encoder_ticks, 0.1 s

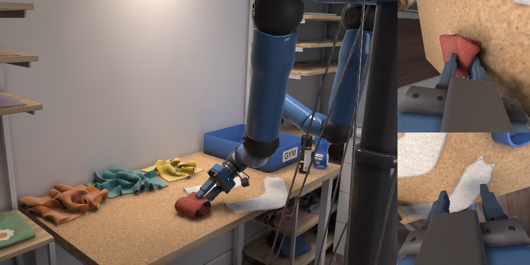R joints 5 1 111 0 -111 5, 429 -245 142, 0 0 -100, -17 -99 0, 58. L joints -43 13 59 -45 -103 32, 419 108 39, 18 79 -59, -14 -58 -81, 28. Torso joints 741. Base. Camera -494 1025 615, 69 -68 -26, -70 -72 1
2105,2055,3311,2051,780,2102,58,1555,2201,2723,1534,881,2416,28,741,0,0,2048

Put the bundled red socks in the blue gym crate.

2106,2055,3311,2051,780,2102,58,1544,2204,2733,1541,868,2416,28,741,0,0,2048
